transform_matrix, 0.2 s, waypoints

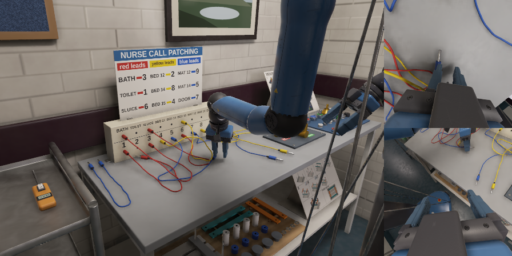R 284 33 992, -6 68 -73, 100 9 0, 94. L 402 386 813, 23 -6 -97, -22 -98 0, 30. Base. Camera -560 359 1269, 93 14 -35, 15 -99 0
right matrix: -0.068 0.996 -0.063 0.284 0.728 0.092 0.679 0.033 0.682 0.000 -0.731 0.992; gripper: 0.094
left matrix: 0.948 -0.221 0.231 0.402 -0.214 -0.975 -0.056 0.386 0.237 0.004 -0.971 0.813; gripper: 0.030
base: 0.000 0.000 0.000

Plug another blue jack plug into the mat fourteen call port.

right matrix: -0.067 0.996 -0.063 0.285 0.728 0.092 0.679 0.034 0.682 0.000 -0.731 0.992
left matrix: 0.948 -0.220 0.232 0.408 -0.213 -0.976 -0.057 0.406 0.238 0.005 -0.971 0.807
